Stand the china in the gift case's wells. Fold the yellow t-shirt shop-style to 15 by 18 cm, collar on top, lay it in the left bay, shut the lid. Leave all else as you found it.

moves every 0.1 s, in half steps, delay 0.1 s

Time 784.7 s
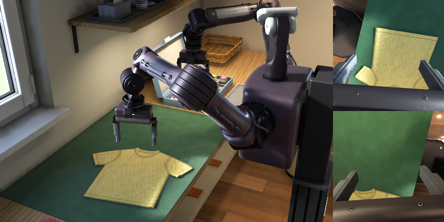C528 R524677659500600500596500471108e601603664 L471676531500600500402500520110e517600472

B504550499
B503546499
B503540500
B502534500
B502529500
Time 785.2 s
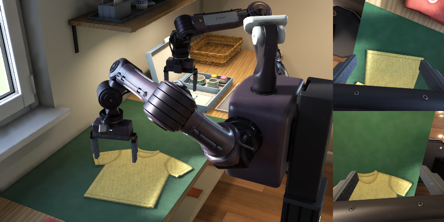C528 R511677637500600501596500471108e587603641 L458677509500600501402500520110e503600449

B502523500
B501517500
B501510500
L504498502 B500504500
hold
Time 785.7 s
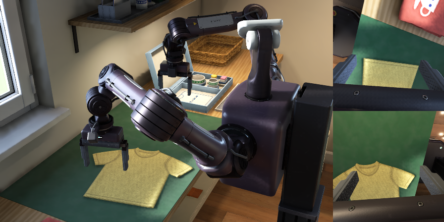C528 R506677629500600501596500471108e582603631 L453677501500600501402500520110e497600440

hold
hold
hold
hold
R499506494 L504508504500500500497
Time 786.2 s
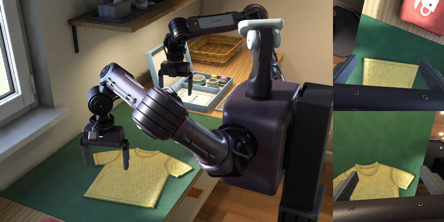C528 R506677629500600500596500471108e582603631 L453676502500600500402500520110e497600440

R497516490500500500496 L511516511500500500488
R492532485 L517532522500502500500e472520505
R487546477 L519546530500502500479e463526510
R482558468 L524560538500502500500
R480564464500498500500 L527566543500502500488
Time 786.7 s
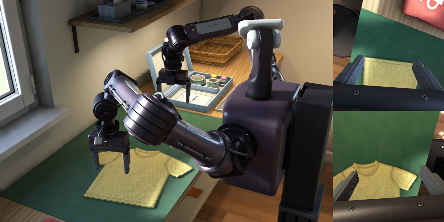C528 R503685625500600500596500471104e579605632 L456685507500600500402500521085e492604440

R482568464500498500496 L529568545500504500500e455528531
R480568466 L531568545500504500488
R480570464500500502496 L531570545
R480568464500498502500e453538509 L529570545502502500488e457534545
R480568464498498500496 L529570545e455540549
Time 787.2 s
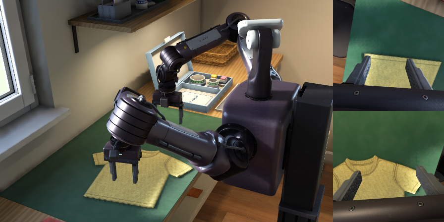C528 R497705615500600501596500472096e568611634 L464705520500600499403500524054e481610450

R480568464 L529568545500504500491
R482566468500500502496e454546503 L527566541
R487562473e458550505 L524562534502502500496
R492556481500500500496 L519556524
R492550487 L512550515
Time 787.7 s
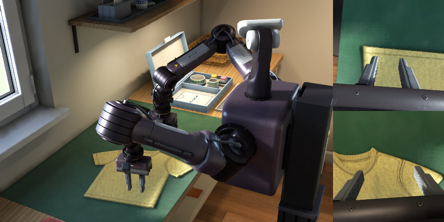C528 R492723607500600500596500473084e555622635 L471723531501600500403501526036e472618464

R497542492500498500496 L507544507e484532522
R502532498 L502534502e485536510
R502520498500500502496 L502522498e488530501
R502512498e494520505 L502512498
R502506500500500500496
